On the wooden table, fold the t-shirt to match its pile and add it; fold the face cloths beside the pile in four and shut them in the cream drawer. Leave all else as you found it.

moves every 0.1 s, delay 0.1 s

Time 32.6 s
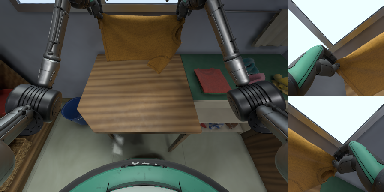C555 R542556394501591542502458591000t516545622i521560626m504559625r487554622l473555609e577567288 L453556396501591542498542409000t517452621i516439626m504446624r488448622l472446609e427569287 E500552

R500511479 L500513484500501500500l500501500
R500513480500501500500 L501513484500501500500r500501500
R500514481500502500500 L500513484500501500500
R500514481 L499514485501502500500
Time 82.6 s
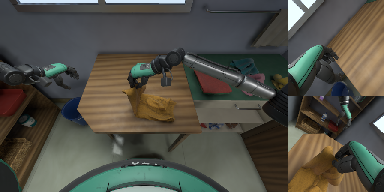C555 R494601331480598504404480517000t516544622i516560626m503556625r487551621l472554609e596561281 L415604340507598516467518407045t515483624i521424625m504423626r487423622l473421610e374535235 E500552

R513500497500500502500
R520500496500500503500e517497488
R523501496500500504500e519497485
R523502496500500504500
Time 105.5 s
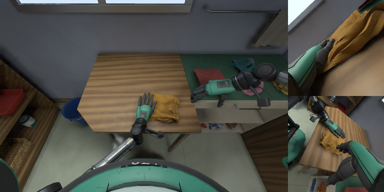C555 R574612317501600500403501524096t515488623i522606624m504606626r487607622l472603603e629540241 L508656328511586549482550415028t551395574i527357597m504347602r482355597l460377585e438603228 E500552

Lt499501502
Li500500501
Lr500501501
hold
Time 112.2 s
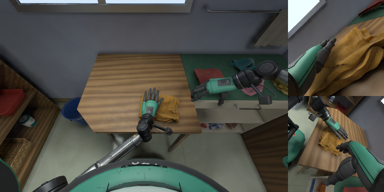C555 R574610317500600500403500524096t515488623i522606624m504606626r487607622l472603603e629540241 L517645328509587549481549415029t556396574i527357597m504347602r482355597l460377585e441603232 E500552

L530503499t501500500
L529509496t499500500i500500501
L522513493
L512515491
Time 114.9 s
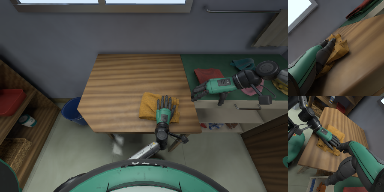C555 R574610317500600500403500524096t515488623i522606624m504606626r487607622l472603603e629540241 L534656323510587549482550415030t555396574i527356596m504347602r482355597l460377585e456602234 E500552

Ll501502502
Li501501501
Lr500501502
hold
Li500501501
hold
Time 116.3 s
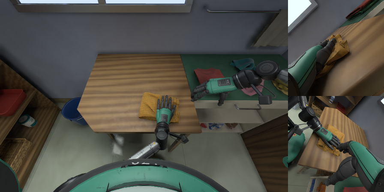C555 R574610317500600500403500524096t515488623i522606624m504606626r487607622l472603603e629540241 L534655322509587548481549415030t555396574i527356596m504347602r483356598l461378585e456603233 E500552

L497468500501500499500t501500500r499499500e488501500
L494467500l499499499
L490474501500501500500r499499499
L485480502499501501500
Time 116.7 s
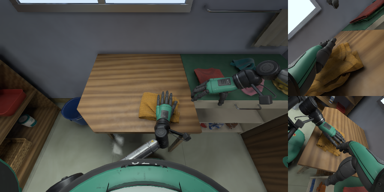C555 R574610317500600500403500524096t515488623i522606624m504606626r487607622l472603603e629540240 L532643322510587549482550415030t556396574i527356597m504347602r482355598l460378587e450603233 E500552

L477483503498501501500
L468486503498502500500
L462487503
L457488504499501500500
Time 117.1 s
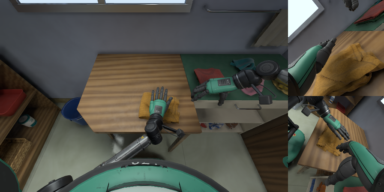C555 R574610317500600500403500524096t515488623i522606624m504606626r487607622l472603603e628540240 L523636323510588547479548415030t556396574i527356597m504347602r482355597l460378586e441603231 E500552

L454490504498501501500
L453490504498502501500
L453490504
L453491504498501500500
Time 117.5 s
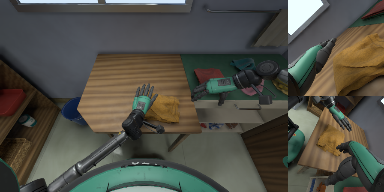C555 R574610317500600500403500524096t515488623i522606624m504606626r487607622l472603603e629540241 L506632324511589545478546414030t556396574i527356597m504347602r482355597l460378586e424600230 E500552

L456491504498501500500
L459490504497501501500
L461490503496501502500
L462490503496500502500e466474506
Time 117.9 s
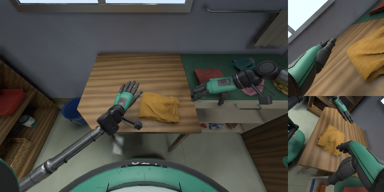C555 R574610317500600500403500524096t515488623i522606624m504606626r487607622l472603603e629540241 L484627326511590541475543413030t556396574i527356597m504347602r482355597l460378586e408592229 E500552

L462490504495499501500
L461490504495499501500
L461492503495500501500
L462492503495500502500
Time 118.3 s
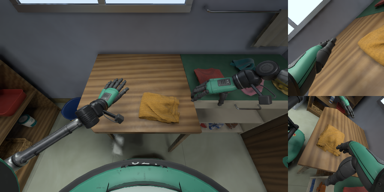C555 R574610317500600500403500524096t515488623i522606624m504606626r487607622l472603603e629540241 L470624327510593536475537411030t556396574i527356597m504347602r482355597l460378585e393580231 E500552

L462491503495499502500
L461491503495499501500
L461492503495500501500
L461493503496500502500
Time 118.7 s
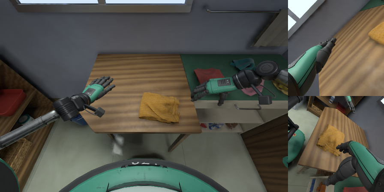C555 R574611317500600500403500524096t515488623i522606624m504606626r487607622l472603603e629540241 L451620328507596529475529408030t556396574i527356597m504347602r482355597l460378585e382565231 E500552

L461493503496499502500
L465494503496499501500
L473495502496500501500
L483497501
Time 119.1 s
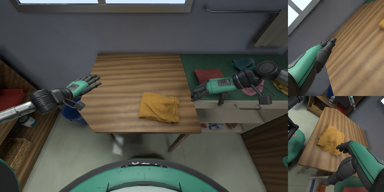C555 R574610317500600500403500524096t515488623i522606624m504606626r487607622l472603603e629540241 L434617329505597523475523406030t556396574i527356597m504347602r482355597l460378585e375547232 E500552

L493498501499500500500
hold
hold
hold
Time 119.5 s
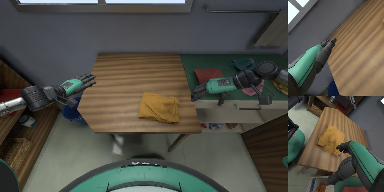C555 R574610317500600500403500524096t515488623i522606624m504606626r487607622l472603603e629540241 L430616330505598520475521406030t556396574i527356597m504347602r482355597l460378585e374542233 E500552

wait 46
R498500500t500503501i499497501m500497500r500498500l500499500
R491500502t500502501i499499501m500499500r500499500l499500500
R482500504t500504501i500497501m500498500r500498500l500499501
R473500506500499499500m500497500r500497500
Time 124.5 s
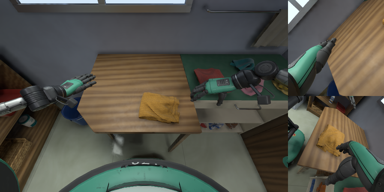C555 R572611318500600500403500524096t515489623i521604625m504604625r487605622l473601604e628541241 L430616330505598520475521406030t556396574i527356597m504347602r482355597l460378585e374542233 E500552

R467500507500498499500t500505501m500498500r500498500l500499501
R465501507500498499500i500498500m500495500r500496500
R466501507t500505500m500495500r500495500l500497502
R467501507500499499500l500498501
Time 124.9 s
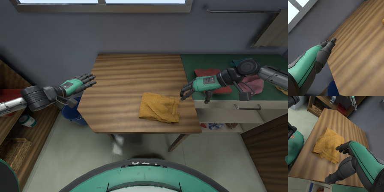C555 R561611320501600500403501522093t515493624i521601626m504602625r487603622l472601604e625548248 L430616330505598520475521406030t556396574i527356597m504347602r482355597l460378585e374542233 E500552

R467502506500498499500t500504500i500499499m500495500r500495500l500496502
R467503506t500503500i500497498m500495500r500495500l500497501
R468503506500498499500t500508501i500505499m500498500r500497500l500499501
R468503505t500502500i500508498m500499500l500499501
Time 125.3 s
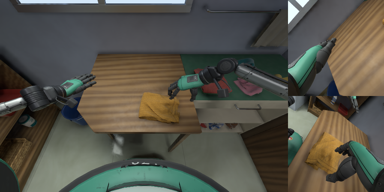C555 R545612323503600499402503520080t515499624i521594628m504595625r487596622l472595607e619556257 L430616330505598520475521406030t556396574i527356597m504347602r482355597l460378585e374542233 E500552

R468504505500499500500t500504500i500503499m500495500r500495500l500496501
R469505505500498499500i500492499m500495500l500496502e483509519
R470504505t500503500i500490500m500495500r500495500l500495501
R470504504t500504500i500491499m500495500r500495500
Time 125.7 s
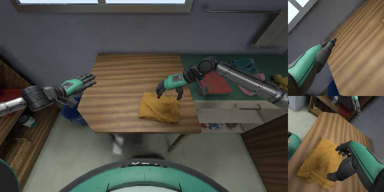C555 R531614326504600499402504518074t515504625i521596626m504590625r487591622l473589609e612561266 L430616330505598520475521406030t556396574i527356597m504347602r482355597l460378585e374542233 E500552

R470506504500499499500i500491500m500495500r500495500l500496500
R468507504t500503500i500497500m500495500r500495500
R466509504500499499500t500503500i500495500m500495500r500495500l500497500
R465513504500499498500t500504500r500497500
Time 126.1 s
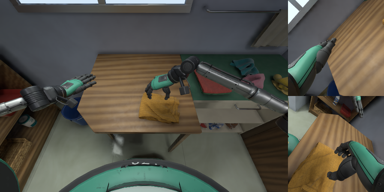C555 R518617328506600498401506516062t515507625i521585626m504585625r487585622l473585609e602565273 L430616330505598520475521406030t556396574i527356597m504347602r482355597l460378585e374542233 E500552

R466517503500500498500i500496500m500496500r500497500l500498500
R471519502501500498500t500504500i500497500r500498500
R478522502501500498500t500504500r500498500l500498500
R488525501t500514498i500492499m500496499
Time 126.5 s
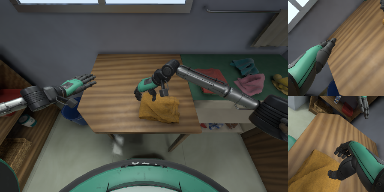C555 R504624329509600498402509516054t515511625i521581626m504580626r488581622l473583609e591570279 L430616330505598520475521406030t556396574i527356597m504347602r482355597l460378585e375542233 E500552

R496527500t499500500i500499500m500499500
R500524500500500500500t500498500
R500518500m500502500
R500510499
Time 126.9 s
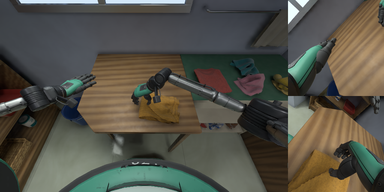C555 R501635330510599498402510516047t515516624i521578625m504578625r488580622l473582609e585574279 L430616330505598520475521406030t556396574i527356597m504347602r482355597l460378585e374542233 E500552

hold
R501500500
hold
hold
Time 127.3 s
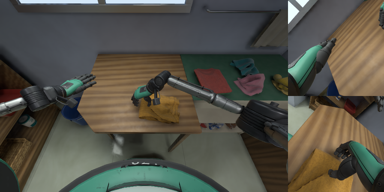C555 R501638330510599498402510515050t515514624i521579626m504579625r488580622l473582609e585575279 L430616330505598520475521406030t556396574i527356597m504347602r482355597l460378585e375542233 E500552

hold
R500499500
hold
R500499500
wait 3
R500501500
R500502500
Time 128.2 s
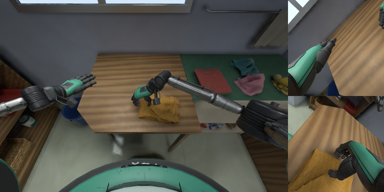C555 R501638330510599498402510516050t515514624i521579626m504580625r488580622l473582609e585575279 L430616330505598520475521406030t556396574i527356597m504347602r482355597l460378585e374542233 E500552

R500502499
R501502499
R501502500
R501503500
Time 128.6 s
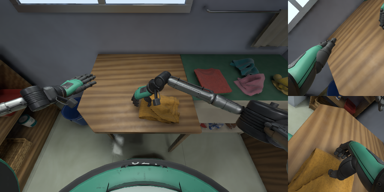C555 R501639329510599498402510516050t515514624i521579626m504580625r488580622l473582609e585575278 L430616330505598520475521406030t556396574i527356597m504347602r482355597l460378585e374542233 E500552

hold
R500502500
hold
hold
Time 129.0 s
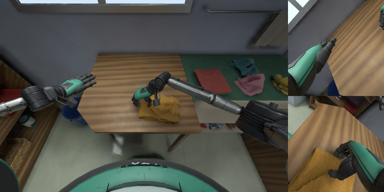C555 R501639330510599498402510516050t515514624i521579626m504580625r488580622l473582609e585575278 L430616330505598520475521406030t556396574i527356597m504347602r482355597l460378585e374542233 E500552

Rt499500500
hold
Rt500502500i500499500r500496500l500496500
R502501499t500508499i500496499m500498500r500494500l500494500
R503501499t500502500i500498500r500498500l500498500
R503501500t500503500i500496500m500495500r500498500l500499500
R503501500t500504500i500496500m500495500r500497500l500497500
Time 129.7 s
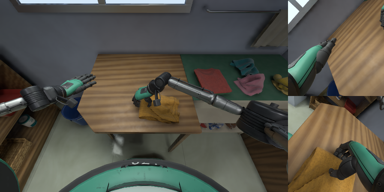C555 R502639329510599498402510516044t515518624i521576625m504578625r488576622l473577609e585575278 L430616330505598520475521406030t556396574i527356597m504347602r482355597l460378585e374542233 E500552

R504501499
R503501499t500503500i500495500m500495500r500495500l500495500 L500500500
R503502499t500503500m500496500
R503502499t500503500i500496500m500496500r500495500l500496500
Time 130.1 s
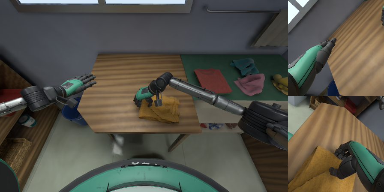C555 R503639329510599498402510516036t515521624i521572625m504573625r488572622l473574609e586575278 L430616330505598520475521406030t556396574i527356597m504347602r482355597l460378585e375542233 E500552

R503501499i500496500m500496500
R504502499t500503500i500495500m500495500r500495500l500495500
R504502500
R504502500t500502501i500495500m500495500r500495500l500495500
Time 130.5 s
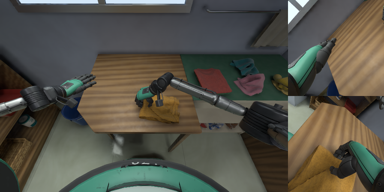C555 R504640329510599498402510515027t515525624i521567625m504568625r488567622l473569609e587575277 L430616330505598520475521406030t556396574i527356597m504347602r482355597l460378585e375542233 E500552

R504502499t500502501i500496500m500496500
Rt500507501i500494500m500495500r500494500l500495500
Rt500504500i500494500m500495500l500496500
Rt500505500
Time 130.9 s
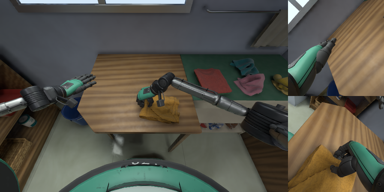C555 R505639329510599498402510516020t515528624i521564626m504563625r488563622l473565609e588575277 L430616330505598520475521406030t556396574i527356597m504347602r482355597l460378585e375542233 E500552

Rt501508498i500495498m500498499r500496500l500496500
Rt502521493i500488496m500495498r500494500l500495500
R501502500t503532487i499483493m501492496l500495500
Rt504534484i499483493m501491496r500496499
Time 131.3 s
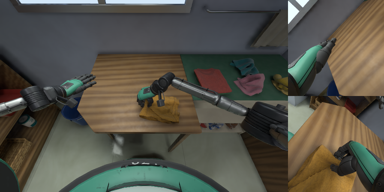C555 R505639329510599498402510516011t515533624i521558625m504559625r487558622l472559609e588575277 L430616330505598520475521406030t556396574i527356597m504347602r482355597l460378585e374542233 E500552

Rt505531485i499483493 L500500500
Rm500493497
Rt505531485i499482492m500492497r500498500l500499500
Ri498481492r500497500l500498500
R500503499t504532484m500491496
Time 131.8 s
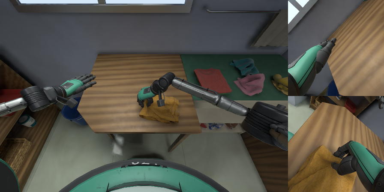C555 R505639329510599498402510516004t515538623i523557625m504557624r487555622l472555609e588575277 L430616330505598520475521406030t556396574i527356597m504347602r482355597l460378585e374542233 E500552

Rl500498500
Ri497480492m500490496r500497499
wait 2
Rt504533483m501490496r501497499l500499500
R500500500t504534483i495480491
R501497500
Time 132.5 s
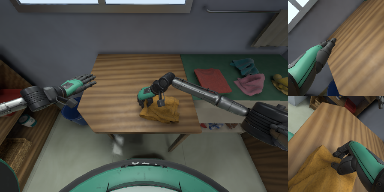C555 R505639329510599498402510516003t515538623i524556626m504556625r487552622l472553609e588575277 L430616330505598520475521406030t556396574i527356597m504347602r482355597l460378585e374542233 E500552

R502493499500500501500m501490496l500499500
R503486498501500503500
R505480498501500503500r500498500
R506477499500500503500t504535483m500489495
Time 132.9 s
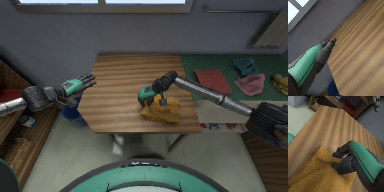C555 R506635328508600499402508516003t516538623i525555626m505556625r487551622l472552609e590574276 L430616330505598520475521406030t556396574i527356597m504347602r482355597l460378585e375542233 E500552

R506477499500500503500
R507478499500500503500r500498499l500499500
R509478499500501502500t504535482i494479491m501488495
R509478500500501502500r500498499
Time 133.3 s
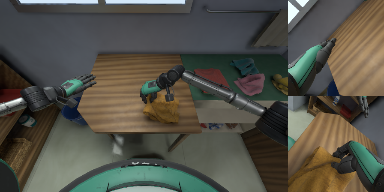C555 R508626328504600500401504516003t516538624i525556626m504557626r487551622l472551609e595571275 L430616330505598520475521406030t556396574i527356597m504347602r482355597l460378585e374542233 E500552

R510478500500500502500l500499500
R511479499500500502500t504536481i494479490m500487494r500498500
R511479499501500502500
R511479500500500502500i495478490
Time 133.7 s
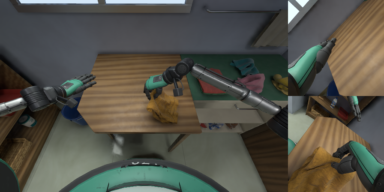C555 R513616328500600500401500517002t515538624i522556626m505556626r487549622l472550609e601568273 L430616330505598520475521406030t556396574i527356597m504347602r482355597l460378585e374542233 E500552

R512479500500501503500
R512480500500502502500
R512480500500503502500
R512480501500504502500i499477489
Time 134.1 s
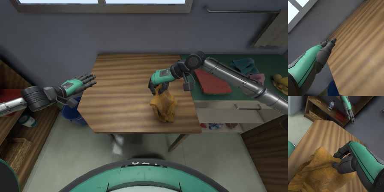C555 R518607328497600501402497519002t514538624i520556626m504556626r487549622l472550609e606565270 L430616330505598520475521406030t556396574i527356597m504347602r482355597l460378585e374542233 E500552

R511480502500505501500
R512480503500505501500
R513480504500505501500
R513481505500505501500e509488496
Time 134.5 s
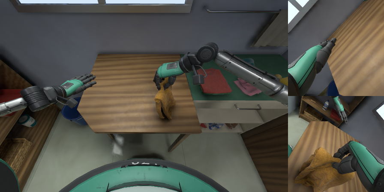C555 R523598329494600502404494526002t514538624i521556626m504556626r487549622l472550609e610561268 L430616330505598520475521406030t556396574i527356597m504347602r482355597l460378585e374542233 E500552

R512481505501505501500
R513481506501505501500
R513482507500505502500
R514481508500505502500
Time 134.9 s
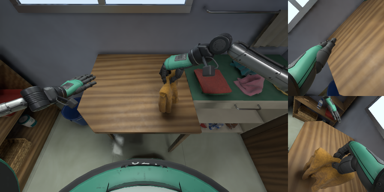C555 R529590331493600503406492533002t513538624i521556626m504556626r487549622l472550609e614557266 L430617330505598520475521406030t556396574i527356597m504347602r482355597l460378585e375543233 E500552

R514482508500505501500
R512484507500505501500
R509488505500504501500
R506493503
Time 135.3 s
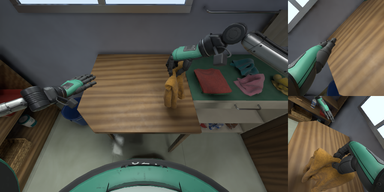C555 R534583334491599504409490540002t513538624i521556626m504556626r487549622l472550609e616554264 L430617330505598520475521406030t556396574i527356597m504347602r482355597l460378585e374542233 E500552

hold
hold
hold
hold
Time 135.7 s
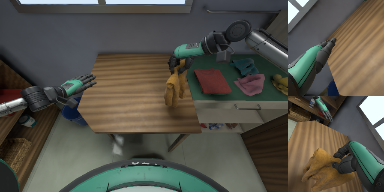C555 R535582335491599504409490541002t513538624i521556626m504556626r487549622l472550609e617553264 L430617330505598520475521406030t556396574i527356597m504347602r482355597l460378585e375542233 E500552

hold
hold
hold
hold
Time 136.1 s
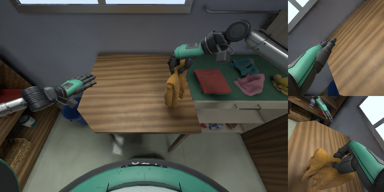C555 R535582335491599504409490541002t513538624i521556626m504556626r487549622l472550609e617553264 L430617330505598520475521406030t556396574i527356597m504347602r482355597l460378585e375542233 E500552

hold
hold
hold
hold
R506498503501502500500
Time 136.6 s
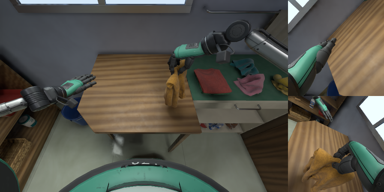C555 R535582335491599504409490541002t513538624i521556626m504556626r487549622l472550609e617553264 L430617330505598520475521406030t556396574i527356597m504347602r482355597l460378585e375542233 E500552

R512497507501505501500
R518496510501507501500
R522495513501508501500
R523494514501509502500
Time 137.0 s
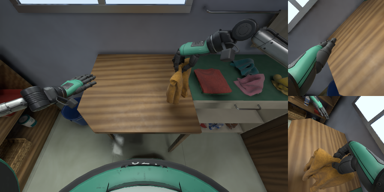C555 R541581338490599506413488547002t513539624i521556626m504556626r487549622l472550609e618552262 L430617330505598520475521406030t556396574i527356597m504347602r482355597l460378585e375542233 E500552

R523494514501509502500
R523495515502509501500
R522495515502509501500
R522496515501509501500
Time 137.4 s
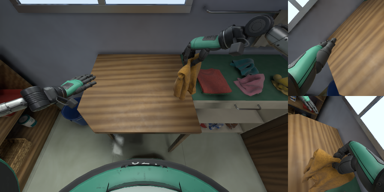C555 R551579345488599510420485558002t512539624i521556626m504556626r487549622l472550609e620550259 L430617330505598520475521406030t556396574i527356597m504347602r482355597l460378585e374542233 E500552

R522496515501509501500
R522497516501509501500
R521497516502509501500
R521497516502509501500
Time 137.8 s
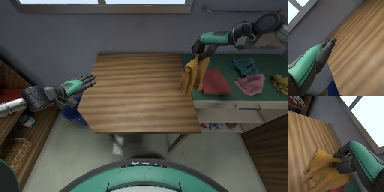C555 R560577352488598513429483568002t512539624i521555626m504556626r487549622l472550609e622549257 L430617330505598520475521406030t556396574i527356597m504347602r482355597l460378585e374542233 E500552

R521498516501509502500
R520498517501509502500
R520499517502508501500
R520499517502508500500e500497502
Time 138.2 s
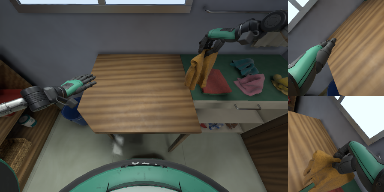C555 R569577359487598516439479576002t512539624i521555626m504556626r487549622l472550609e622549257 L430617330505598520475521406030t556396574i527356597m504347602r482355597l460378585e374542233 E500552

R520500517502508500500
R520499518502509501500
R519499518502509501500t508535482
R519500518502508500500
